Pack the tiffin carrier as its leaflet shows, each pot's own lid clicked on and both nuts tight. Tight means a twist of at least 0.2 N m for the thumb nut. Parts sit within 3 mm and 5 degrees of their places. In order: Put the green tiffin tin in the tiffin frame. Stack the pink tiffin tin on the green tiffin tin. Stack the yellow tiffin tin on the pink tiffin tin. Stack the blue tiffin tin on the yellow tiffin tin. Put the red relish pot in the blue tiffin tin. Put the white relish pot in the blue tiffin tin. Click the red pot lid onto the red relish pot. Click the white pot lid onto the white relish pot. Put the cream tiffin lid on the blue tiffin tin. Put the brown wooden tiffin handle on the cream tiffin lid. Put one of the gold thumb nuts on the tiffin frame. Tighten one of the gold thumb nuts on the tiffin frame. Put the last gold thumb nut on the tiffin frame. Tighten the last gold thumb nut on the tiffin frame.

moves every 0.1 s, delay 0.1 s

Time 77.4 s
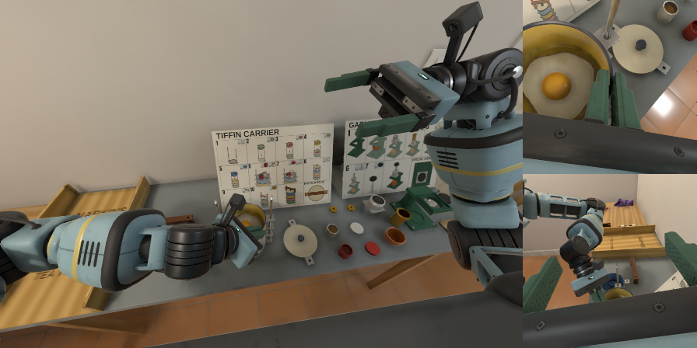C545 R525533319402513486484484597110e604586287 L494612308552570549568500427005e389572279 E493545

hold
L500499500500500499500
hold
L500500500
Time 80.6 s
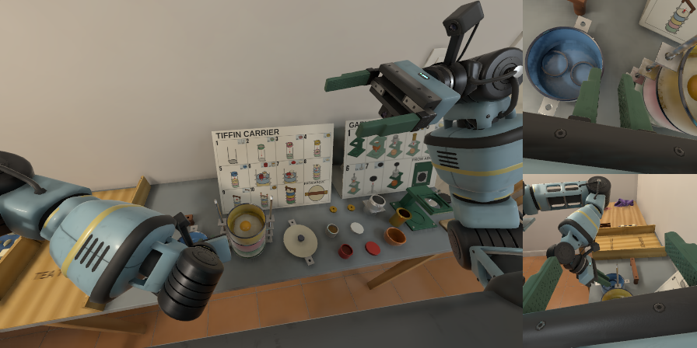C545 R525532319402513486484484597110e604586287 L458617304479576561595500533020e399549289 E493545

L498508502
L500500500
hold
L500502501
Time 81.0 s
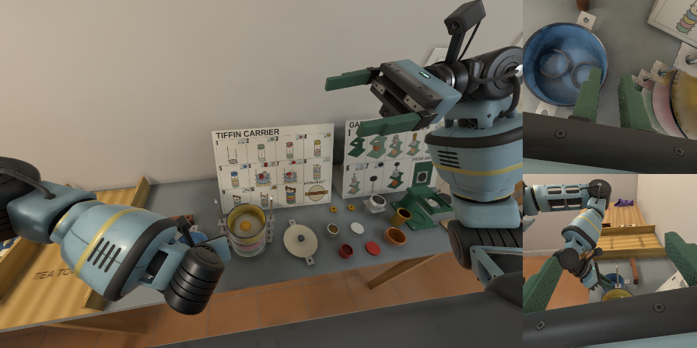C545 R525532319402513486484484597110e604586287 L456622305478576560594500535020e399552289 E493545

L498510505
L497519509500499500500
L497522510
L497520508
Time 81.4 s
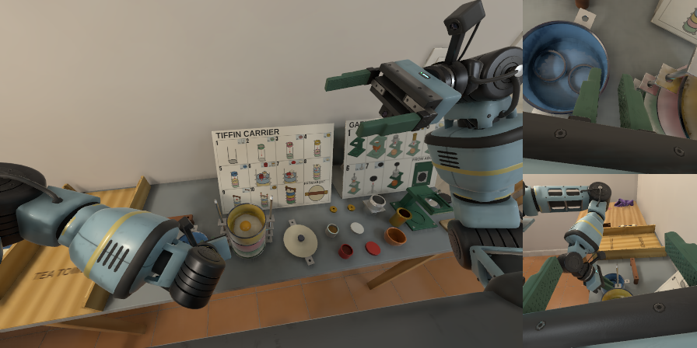C545 R525532319402513486484484597110e604586287 L455627307477577560593500536020e399554288 E493545

L497516507e501506499
L498512506
L499507503
hold
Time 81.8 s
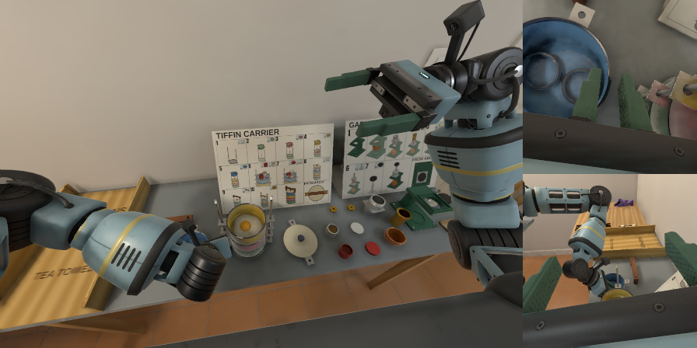C545 R525532319402513486484484597110e604586287 L454635311477576560593500536020e399558288 E493545

hold
L500500500500500500480
hold
hold
hold
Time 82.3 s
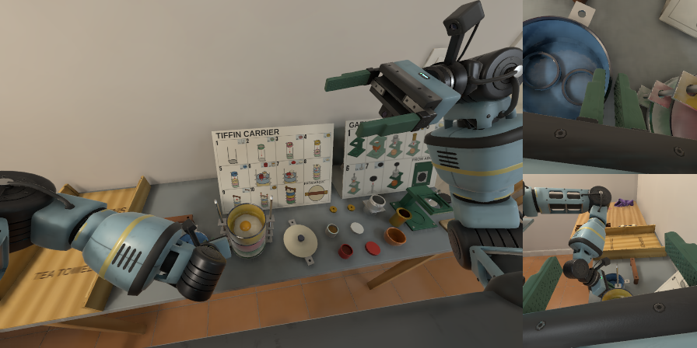C545 R525532319402513486484484597110e604586287 L454635311477576560593500536005e399558288 E493545

hold
hold
L500494500
L500485500
L500470500
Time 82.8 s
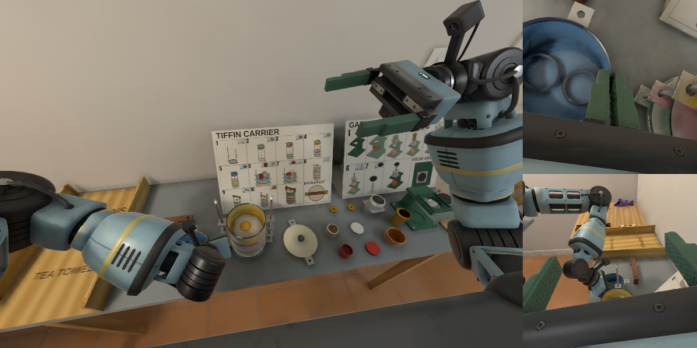C545 R525532319402513486484484597110e604586287 L454634311477577560593500536004e399558288 E493545

L500461500e495473500
L500472500
L500490500500500501500
hold
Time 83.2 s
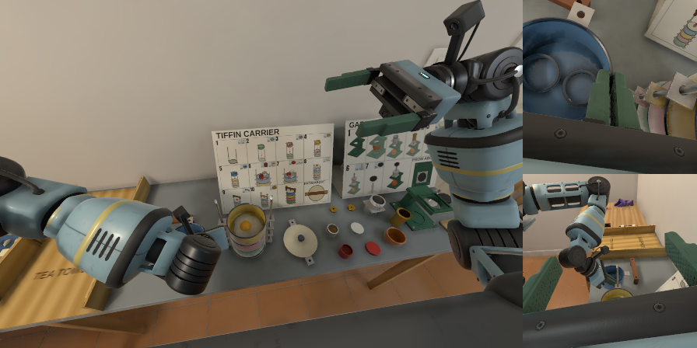C545 R525532319402513486484484597110e604586287 L454621311477577560593499536004e396549288 E493545

hold
L503480500500508500500
L506460500500516500500
L506452499500519500500e479460485
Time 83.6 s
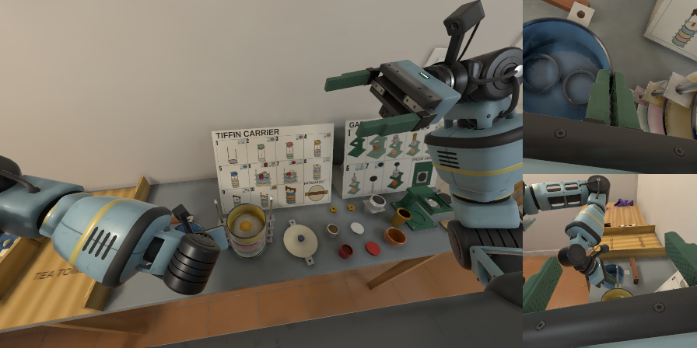C545 R525532319402513486484484597110e604586286 L454618311480576561595500531004e395547287 E493545

L506453498500519500500e479460482
L507452499500519500500e477462478
L507454499500519500500e477467476
L507452499500520500500e477469471
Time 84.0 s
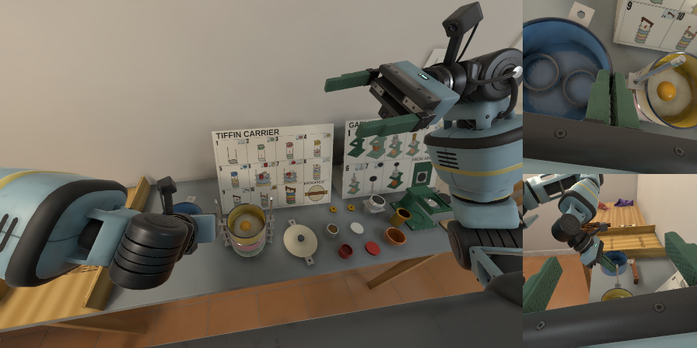C545 R525533319402513486484484597110e604586287 L457598310498577564600500503004e386531280 E493545

L506454497499520500500e478476470
L507452498500519500500e480476470
L507457498500519500500
L508459498500519500500
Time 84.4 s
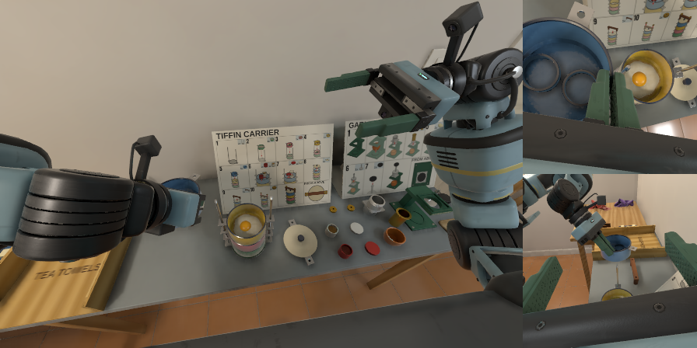C545 R525532319402513486484484597110e604586287 L460577309517577562597499474004e376519267 E493545

L508462498501519500500
L509468498501520500500
L509473498500520500500e494497489
L510477498500519500500e497498494
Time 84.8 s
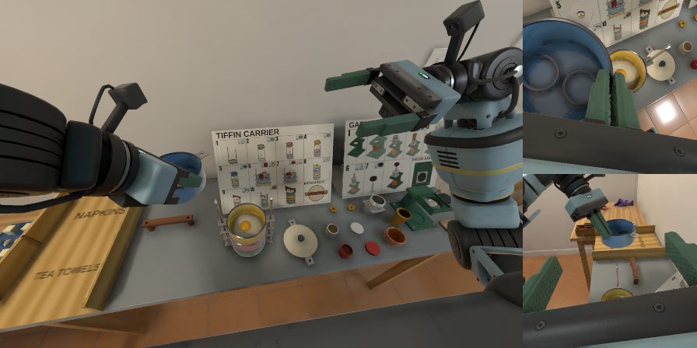C545 R525532319402513486484484597110e604586287 L464560308535576555585499447004e371515258 E493545

L512481498500519500500e499500499
L517488498500519500500
L522496498500519500500
L526510499501519500500
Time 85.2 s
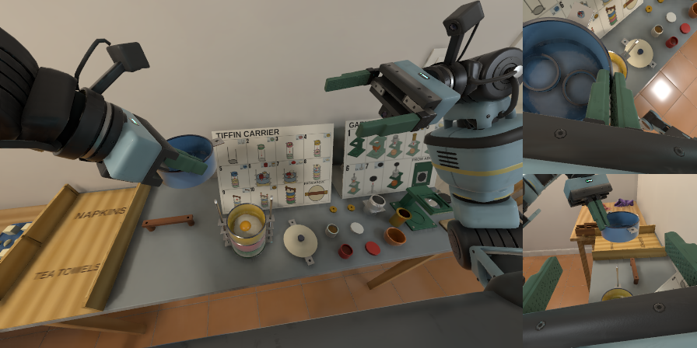C545 R525532319402513486484484597110e604586287 L470552307549576542566499425004e371515258 E493545

L528525499501520500500
L528534499500520500500
L527537499500518499500e515521525
L521538499500514499500e512520520
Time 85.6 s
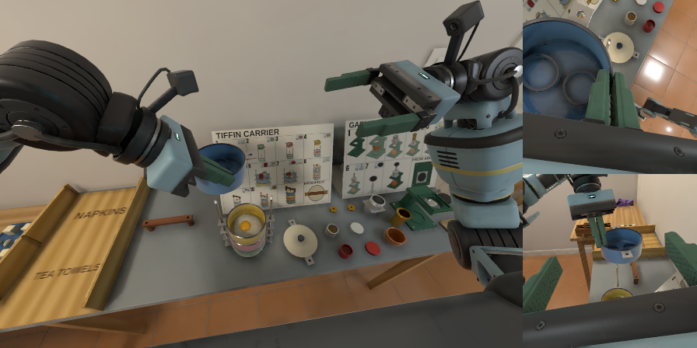C545 R525532319402513486484484597110e604586287 L482561306559576526541499409004e376522268 E493545

L513537499501509500500e509519514
L506537499500505500500e505520510
L502532499e501514505
L499521499e500509502
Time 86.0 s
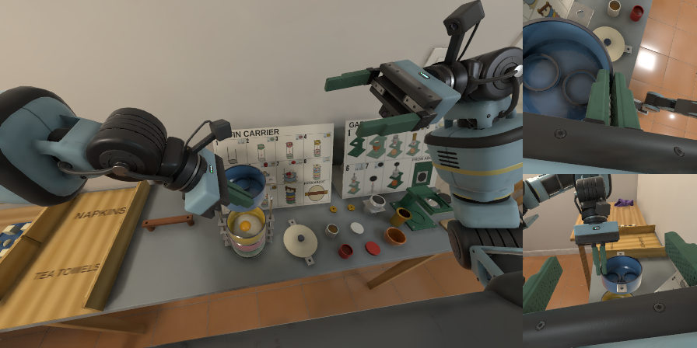C545 R525532319402513486484484597110e604586287 L488576306563576517527499404004e380530275 E493545

L499507499
hold
L500500500
hold
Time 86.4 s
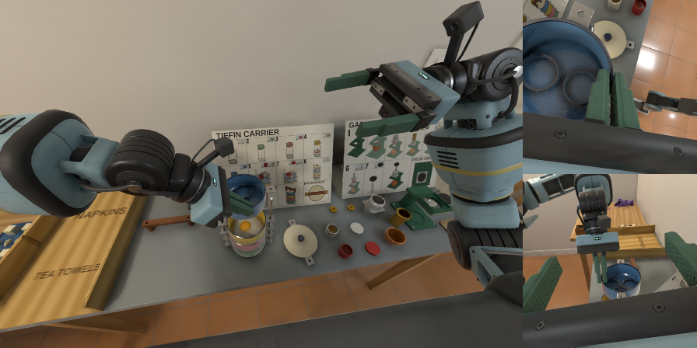C545 R525532319402513486484484597110e604586287 L488583306563576516526499404004e380533276 E493545

L501500495501500501500
L502501490
L501502492
L500503497
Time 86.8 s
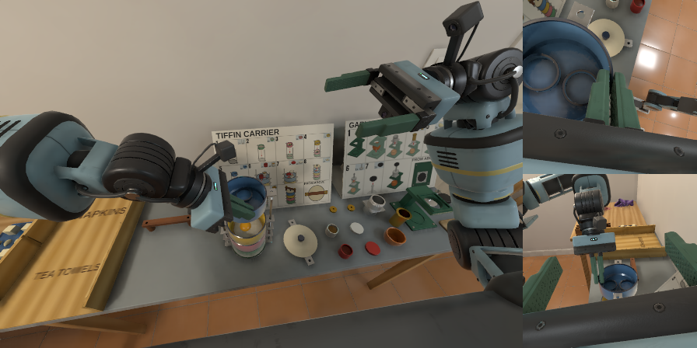C545 R525532319402513486484484597110e604586287 L489584304562576517526500404004e381532276 E493545

L500503500
L500503500
L500504500
L500505500
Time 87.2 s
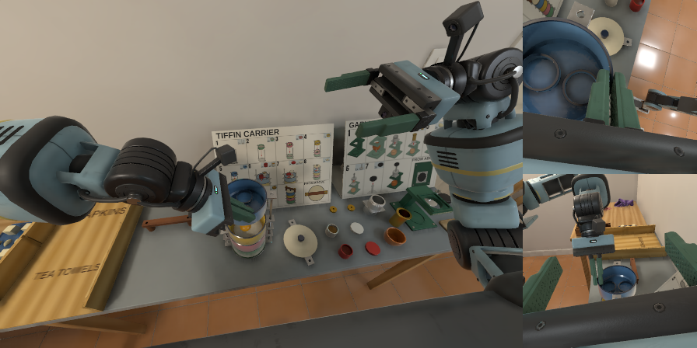C545 R525532319402513486484484597110e604586287 L489585303562576517526500403004e381533276 E493545

L500506500
L500506500
L500504499
hold
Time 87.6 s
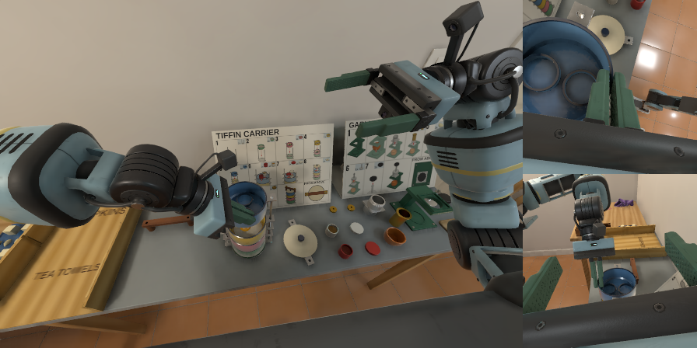C545 R525532319402513486484484597110e604586287 L489588303562576517526500404004e381535276 E493545

hold
hold
L499504501500500500500
L499510501
L500519500
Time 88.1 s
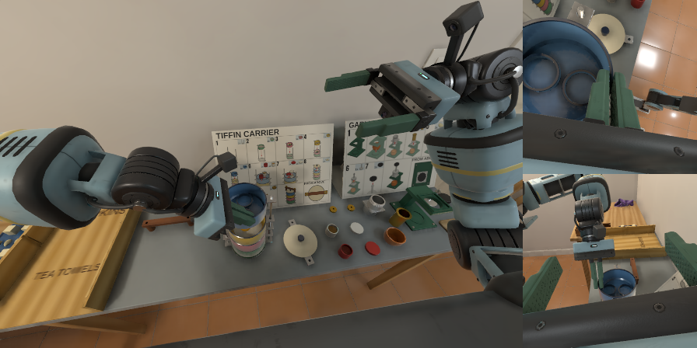C545 R525532319402513486484484597110e604586287 L489589303562576517526499404004e381535277 E493545

L500524500e502511503
L500517500
L500505500500500500500
hold
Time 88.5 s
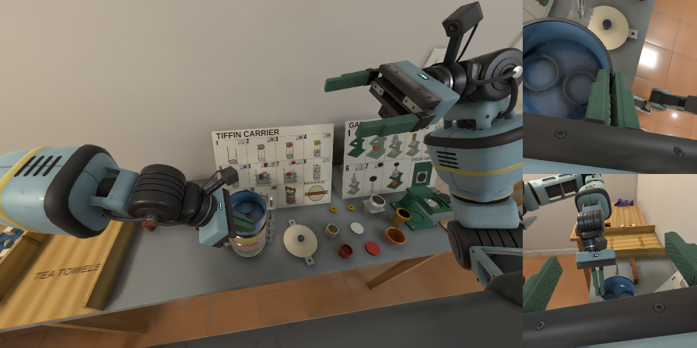C545 R525533319402513486484484597110e604586287 L489597304562576516526499404004e381540278 E493545

hold
L500504500
L500508500499501500500
L500508500
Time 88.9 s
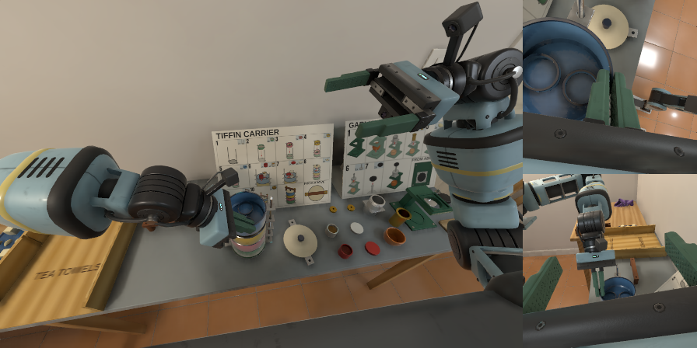C545 R525533319402513486484484597110e604586287 L489599303562577516526499403004e381540278 E493545

L500505500
hold
hold
hold
R504514499497505495495 L500500500500500500513
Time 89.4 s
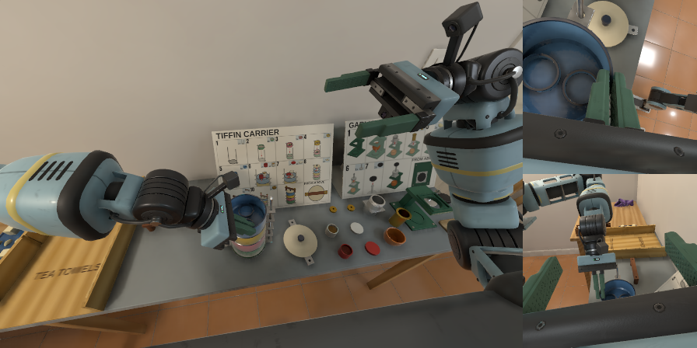C545 R525533319402513486484484597110e604586287 L489601304562577515525498403004e382542278 E493545

R509528497494510490490 L499499500
R512534496492512488500 L495491498
R511533496492513487495 L488483497500499500500
R510533497492512487500 L479478498500497500500
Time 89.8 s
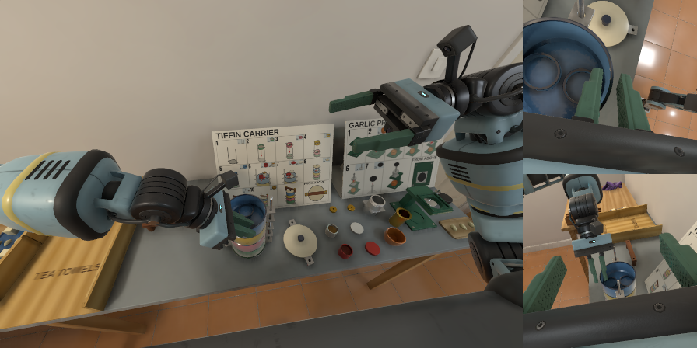C545 R528540319402521494492491599100e612587279 L488600303562577515525498403017e381541277 E493545

R511533496492512488496 L473478499500493500500e478485477
R511534496493512488500 L471486501501488500500
R512534496493512487495 L471495503501484500500
R512534496492512487500 L471501504500482500500
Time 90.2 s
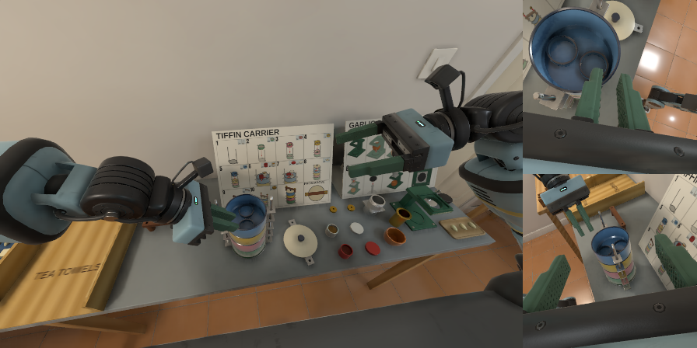C545 R533557317410541510513503599091e622584268 L477591303561576522536499407017e372536268 E493545

R512533496492512488495 L470503506501482500500
R512533496492512488500e513489483 L468505509501482500500
R513533495492512487495e512488485 L466507513500482500500
R513533495492512487500e511487487 L464508517500482500500
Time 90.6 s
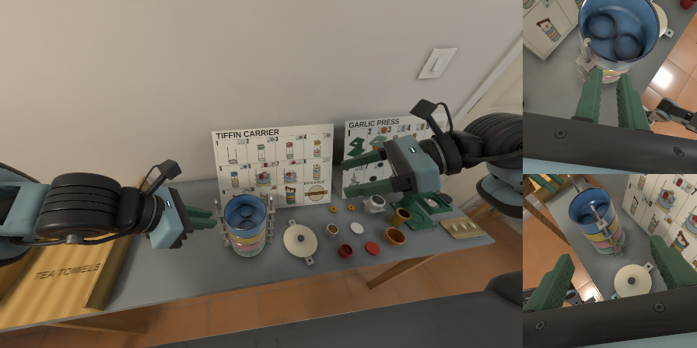C545 R539571315422559520532511594081e629579259 L464592305553576538559499420017e364539258 E493545

R513533495493512487495 L464509520501481501500
R513533495493512488500 L471508518501481501500e494505491
R514533494492512488495 L479506514501482500500e498503497
R514533494492512487500 L482504513501482500500
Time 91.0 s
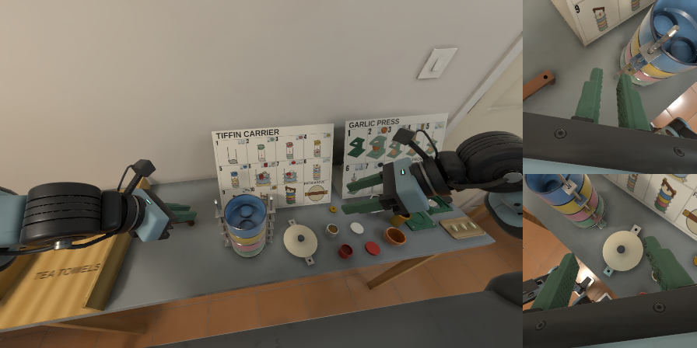C545 R544584313437573525549513586071e634574254 L450595312542576550577500436017e359542251 E493545

R514531495492512487495 L482505513501482500500
R514532494492512487500 L480506513501482500500
R514532493492512488496 L480506513501482500500
R514531493493512488500 L480506514501481500500
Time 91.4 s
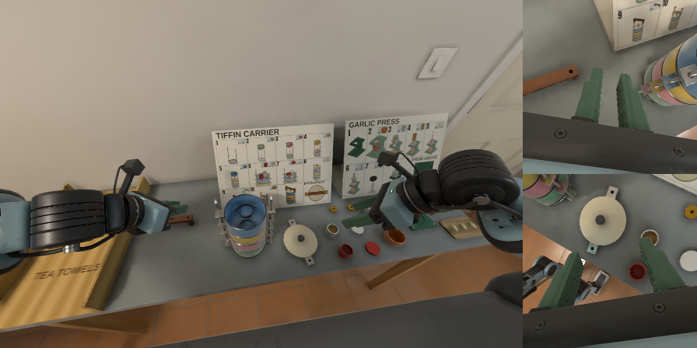C545 R551600310459588525568512572061e634572254 L441597318525575562593500463017e359544251 E493545

R514532493493512487495 L480507515501482500500e504503507
R513531494492512487500 L479508515501482500500e505503508
R512532494492512488500 L478507515501482500500e505503508
R509535496495509491500 L477508516501482500500
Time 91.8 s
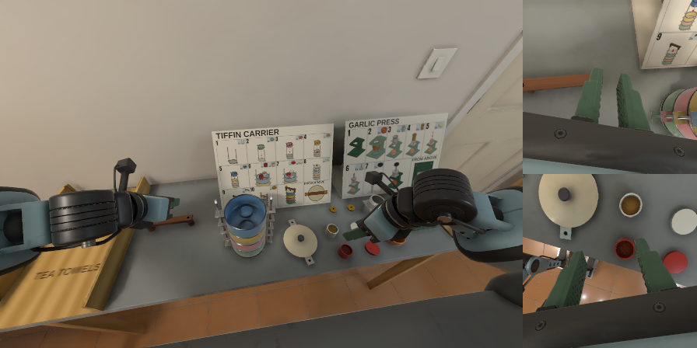C545 R557614307480596520582505558052e631578256 L432600325507574567599500490017e361546254 E493545

R506535498497506494500 L479507515501483500500
R503523499 L487505509500489501500
R501508499499501499497
R500500500500500500497
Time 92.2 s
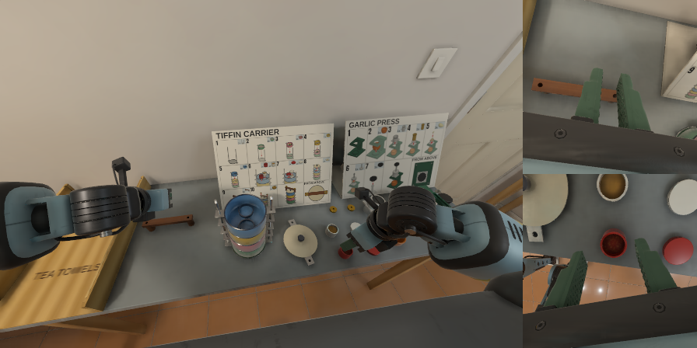C545 R559627305491598515587500549052e628584256 L423603330491573568599500513017e362548257 E493545

hold
hold
hold
R501517500
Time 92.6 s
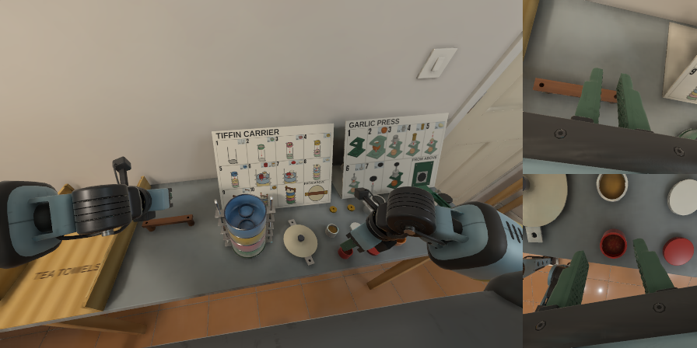C545 R559627306491598515587500549049e628584256 L423603330491573567599500513017e363548257 E493545

R502533501500500499500
R501533501
R499523502
R499512501
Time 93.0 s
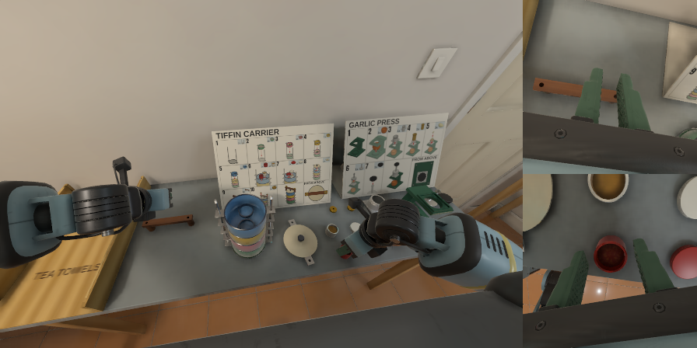C545 R560639306492599515587499549049e627587253 L424603330491573567599500513017e363548257 E493545

R500504500
hold
hold
R500500500500500500460
R500500500500500500460
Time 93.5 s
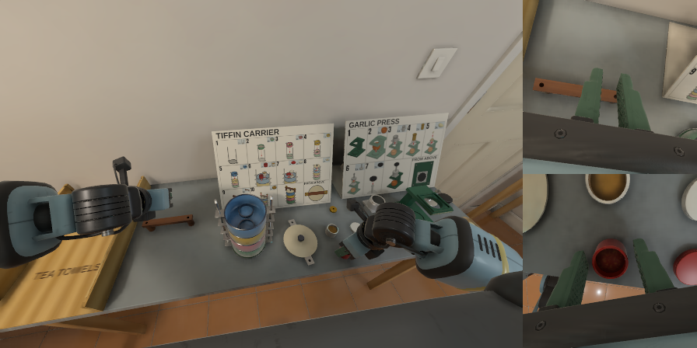C545 R560641306492599515587499549049e627588253 L423603330491573567599500513017e363548257 E493545

R500500500500500500460
R500500500500500500464
hold
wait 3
R500494500
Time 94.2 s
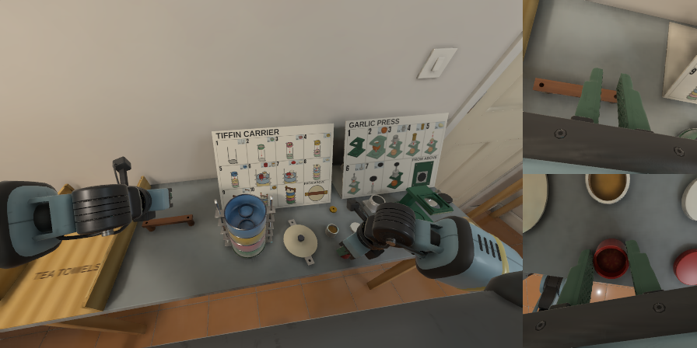C545 R560641306492599515587499549035e627588253 L423603330491573567599500513017e363548257 E493545

R500485500
R500471500
R500462500
R500472499
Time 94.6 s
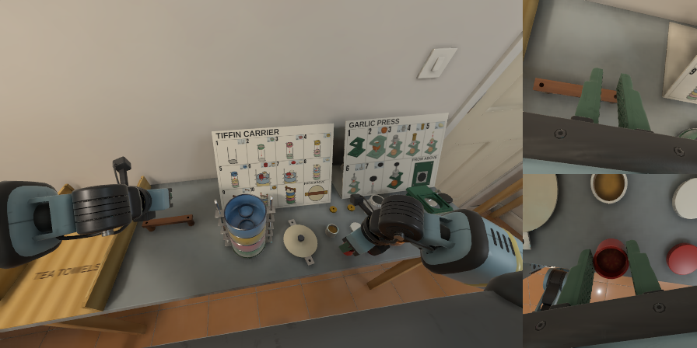C545 R560632306492598516587499549035e627586254 L423603330491573567599500513017e363548257 E493545

hold
hold
R500500501
R497497500
